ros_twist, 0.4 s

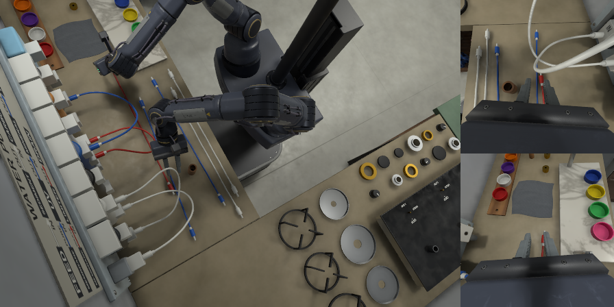R 556 -308 968, 12 -63 -77, -98 -18 0, 26. L 523 164 967, 13 62 -77, 98 -19 2, 25. Base. Camera 663 385 2087, -29 -16 -94, -86 48 18

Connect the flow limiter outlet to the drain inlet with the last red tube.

right_twist: {linear: {x: -0.025, y: -0.019, z: -0.055}, angular: {x: 0.00, y: 0.00, z: -0.37}}
right_gripper: {position: 0.026}
left_twist: {linear: {x: 0.055, y: 0.052, z: -0.054}, angular: {x: 0.04, y: 0.03, z: 0.36}}
left_gripper: {position: 0.025}
cmd_vel: {linear: {x: 0.000, y: 0.000}, angular: {z: 0.000}}
